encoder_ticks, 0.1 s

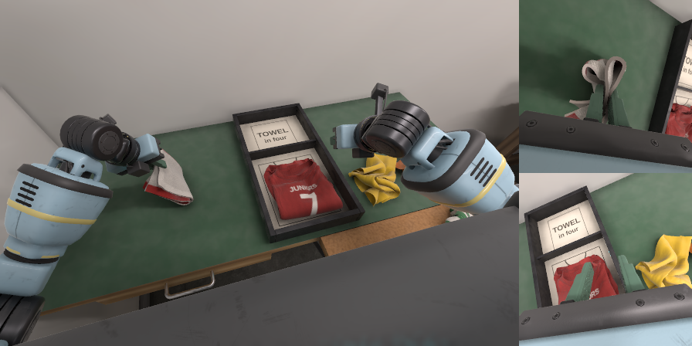R joints 37 51 -24 127 28 -87 51, 492 -335 979, 65 -11 -75, -18 -98 -1, 40. L joints 56 18 -34 90 38 -87 40, 585 132 917, 38 -26 -89, 1 -96 28, 9. Torso joints 483. Base. Head -15 52. Camera 130 -20 1398, 59 -16 -79, -26 -97 0
2470,2627,1776,3490,2363,1057,2625,40,2689,2257,1660,3075,2476,1059,2498,9,483,0,0,2048,1877,2641

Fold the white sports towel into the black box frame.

2470,2627,1776,3490,2364,1057,2625,40,2723,2233,1664,3087,2485,1017,2522,5,483,0,0,2048,1877,2640
